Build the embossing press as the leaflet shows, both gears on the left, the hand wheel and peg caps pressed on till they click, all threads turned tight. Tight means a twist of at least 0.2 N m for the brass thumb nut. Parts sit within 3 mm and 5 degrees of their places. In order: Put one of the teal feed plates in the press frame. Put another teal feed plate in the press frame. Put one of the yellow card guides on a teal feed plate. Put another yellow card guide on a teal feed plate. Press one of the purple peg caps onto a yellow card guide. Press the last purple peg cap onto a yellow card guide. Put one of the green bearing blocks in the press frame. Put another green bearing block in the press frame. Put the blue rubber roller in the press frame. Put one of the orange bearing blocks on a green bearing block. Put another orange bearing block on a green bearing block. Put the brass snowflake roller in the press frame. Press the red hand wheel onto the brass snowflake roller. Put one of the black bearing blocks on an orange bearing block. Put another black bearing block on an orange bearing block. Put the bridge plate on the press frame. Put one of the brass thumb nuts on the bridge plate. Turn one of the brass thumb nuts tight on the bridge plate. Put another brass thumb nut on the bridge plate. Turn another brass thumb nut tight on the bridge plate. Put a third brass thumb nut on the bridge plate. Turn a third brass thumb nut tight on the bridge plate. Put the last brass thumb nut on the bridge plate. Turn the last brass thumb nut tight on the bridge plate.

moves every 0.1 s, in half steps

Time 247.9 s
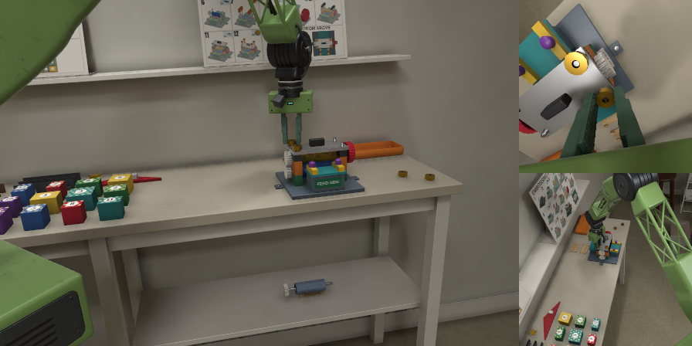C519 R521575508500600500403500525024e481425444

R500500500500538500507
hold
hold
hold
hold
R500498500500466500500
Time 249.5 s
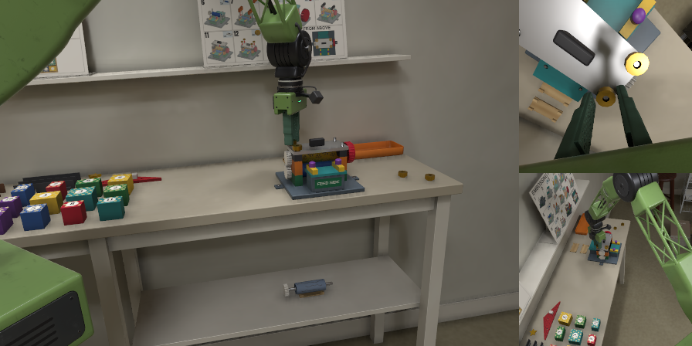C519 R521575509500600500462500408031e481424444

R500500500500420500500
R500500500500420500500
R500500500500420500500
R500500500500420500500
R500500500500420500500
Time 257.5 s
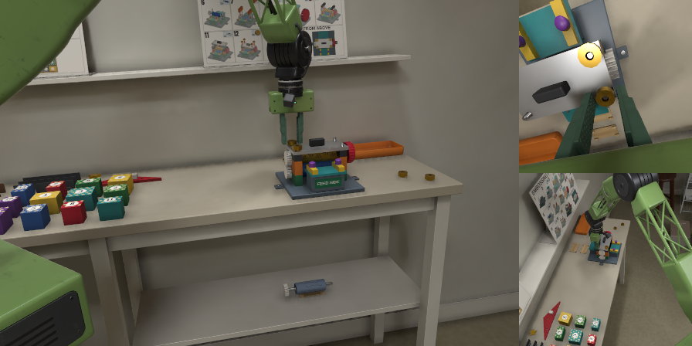C519 R521574509500600500401500487031e481424444

R508452501500494500500
R523440499500482500500
R543446500500466500509
R567472501500448500500
R581500502500436500500
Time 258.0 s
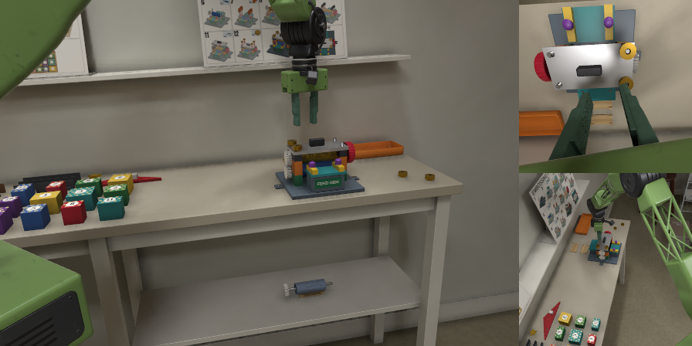C519 R532562509500600500410500456040e483420439

R591522501498430501500
R591528501500428500500
R592530500502428499500
R589530500502428499500
R589528500500430500500
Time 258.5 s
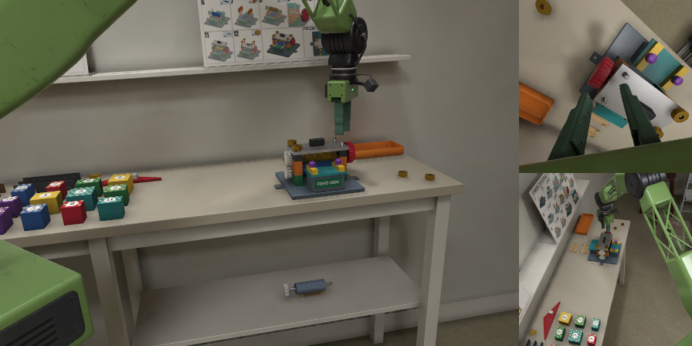C519 R557570509499600500457500410040e498433439

R591530501500430500500
R592532500502428499500
R591530501502428499500
R589530500502428499500
R589532500502428499500
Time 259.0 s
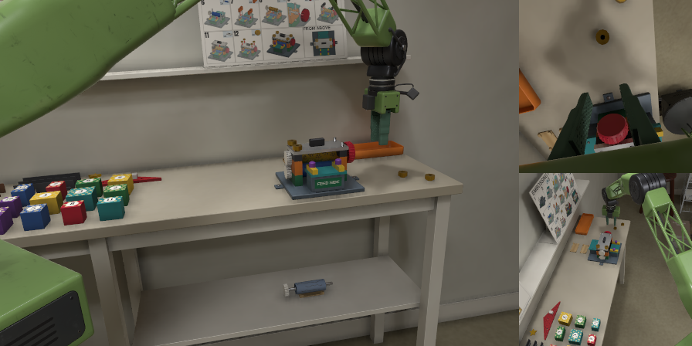C519 R582578509499600500523500403040e514450440

R589532500502430499500
R572542501499442498500
R551556501499460498500
R525554502502478499500
R511540501502492499500
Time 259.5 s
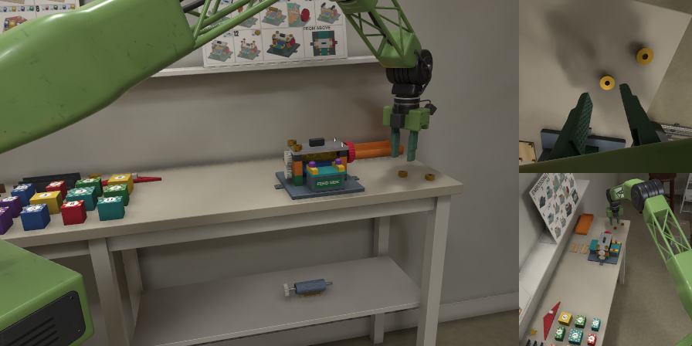C519 R596590510499600500559500419040e525467441

R503520500
R500508500
hold
hold
R500504500
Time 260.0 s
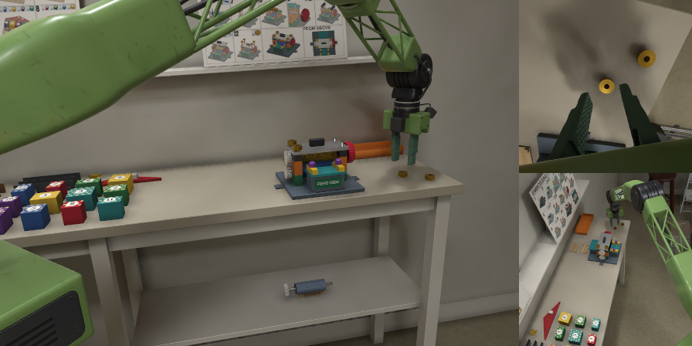C519 R596592510500600500559500419040e525469441

R500524497500498500500
R502542496
R500546497
R499532498
R500516500
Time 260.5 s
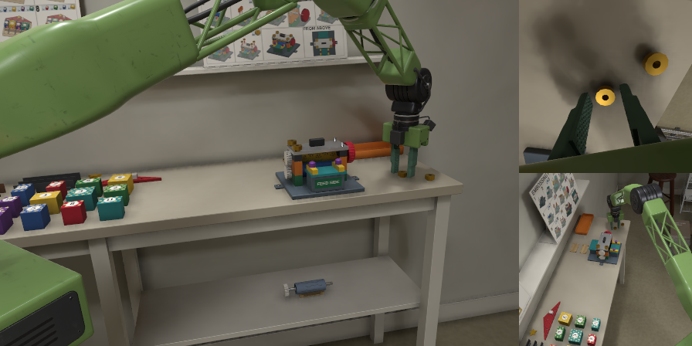C519 R596601509500600500560500420040e527474443

hold
R500500500
R500498500500500500460
R500500500
hold
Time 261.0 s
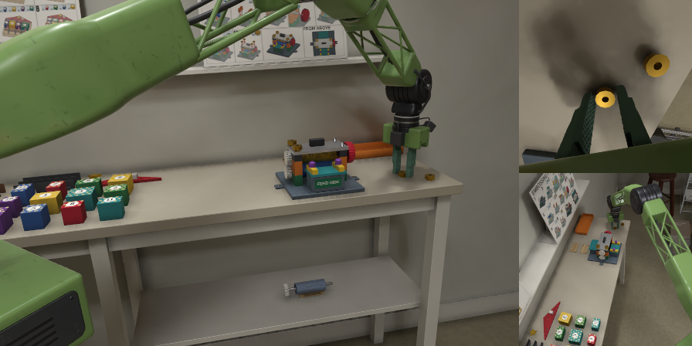C519 R597601509500600500560500420024e527474443

hold
hold
hold
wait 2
R497480500500496500500
R494462500500490500500
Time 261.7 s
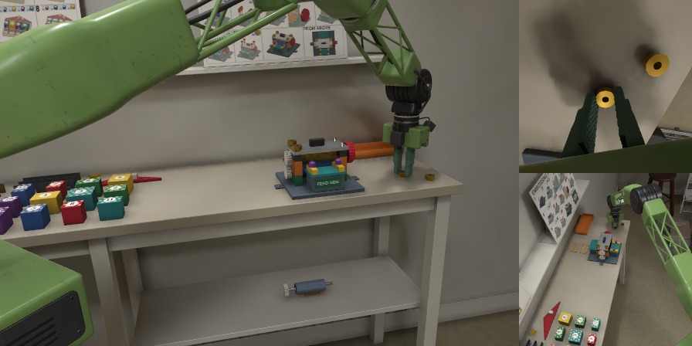C519 R596600509500600500561500420023e527473442

R485456497500474500500
R476468497500456500500
R465470493500440500500
R458468491500426500500
R455466491498420501500
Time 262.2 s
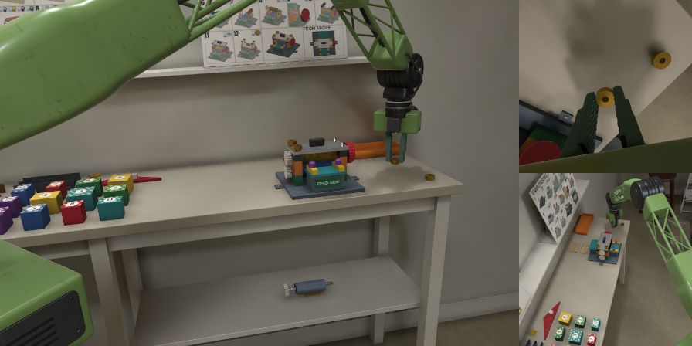C519 R589590507500600500590500456023e521461441

R454470492498420501500
R454470492500422500500
R455468491500420500500
R455468491498420501500
R455470491498420501500
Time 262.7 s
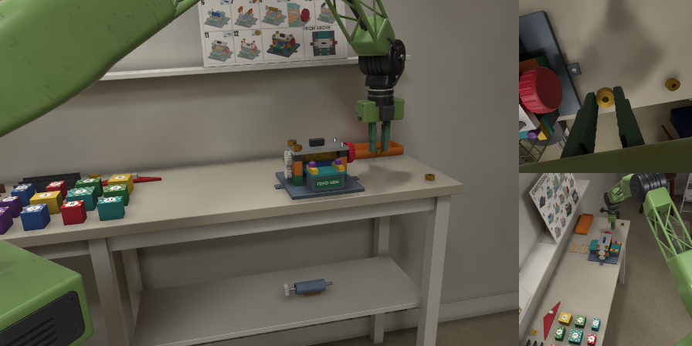C519 R577582505500600500596500529023e513448439

R454468492501420502500
R455468491501420502500
R455470491500420500500
R455468491500420500500
R455468491498422501500
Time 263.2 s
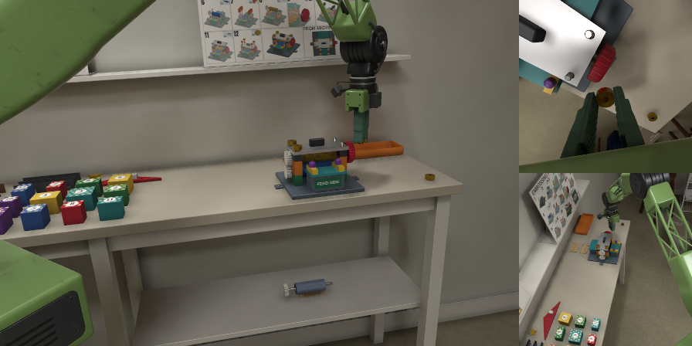C519 R564573503500600500549500587023e505436437

R457470492498424501500
R461474494500430500500
R468476493500440500500
R474490494500454500500
R482502497500466500500
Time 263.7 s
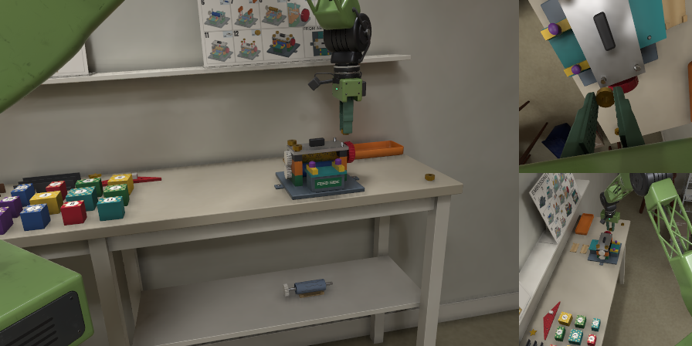C519 R555567501500600500491500600023e498428435

R489514499500480500500
R496522498
R499516498
R500504500
hold
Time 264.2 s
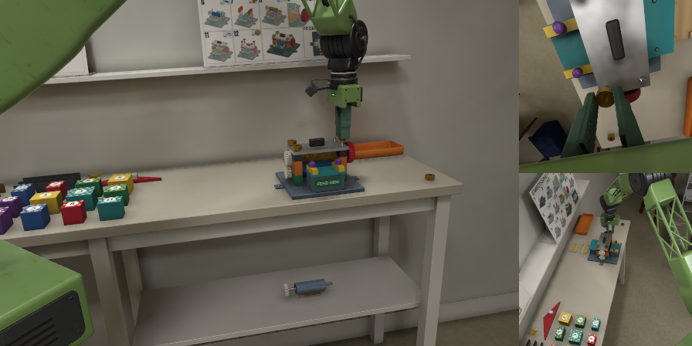C519 R553571500500600500483500598023e498429436

hold
hold
R500502500500498500500
R500506500
R498510501
R498510501
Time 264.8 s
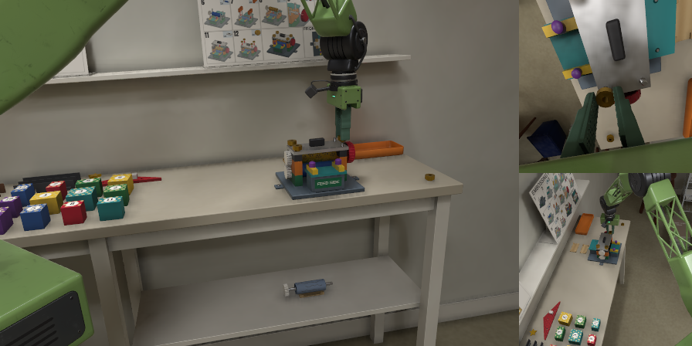C519 R553572500500600500482500598023e499430436

R500512500
R502510499
R500508500
hold
hold
